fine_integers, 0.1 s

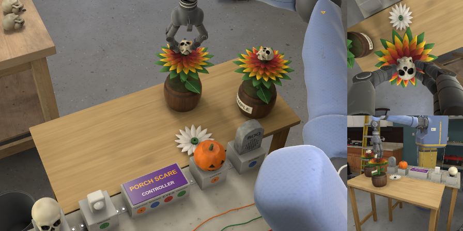R 737 -801 298, 0 0 -100, 86 51 0, 41, tips 0 -30 176, 15 31 178, -15 34 178. Base. Camera 99 415 1499, 32 -57 -76, -86 -51 2
73679,-80145,29805,15479,27297,-8,4055,0,-3017,17612,1517,3139,17827,-1517,3439,17806,0,0,0

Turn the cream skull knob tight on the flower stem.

73642,-80059,29691,20805,23484,42,2581,0,-1748,17229,1517,1874,17452,-1517,2445,17589,-2,-2,0
